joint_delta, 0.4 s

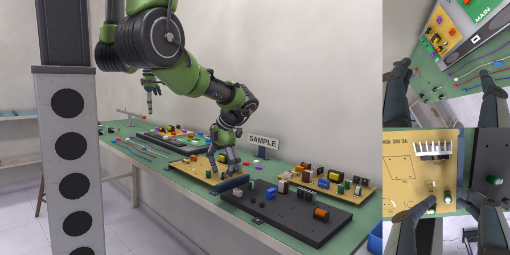R joints -17 -15 89 39 -76 84, 308 -87 52, -1 -5 -100, 23 -97 5, 38, tips 0 -28 145, 12 27 146, -12 27 146. L joints 52 -15 118 0 -110 1, 294 492 222, 33 43 -84, -52 -66 -55, 126, tips 0 75 145, 12 -74 147, -12 -74 147. Torso joints 839. Base. Camera -141 -709 342, 47 86 -19, 88 -47 1

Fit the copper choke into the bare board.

R633490558487387427501t500500500i500500500m500500500 B500500500
